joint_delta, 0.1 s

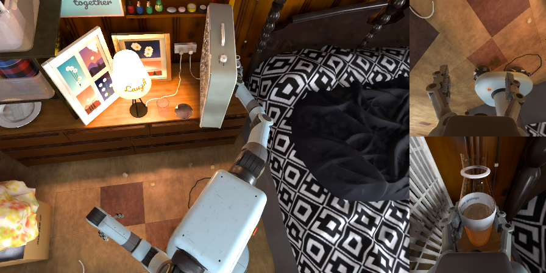R joints 17 61 51 -13 -23 84, 466 -925 676, 50 -81 -31, -85 -52 0, 58. L joints 27 0 92 0 -115 0, 469 241 508, -16 0 -99, 0 -100 0, 104. Torso joints 200. Camera 124 183 1942, 16 -41 -90, -83 -55 10

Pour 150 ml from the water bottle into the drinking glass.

R497501503500499503499
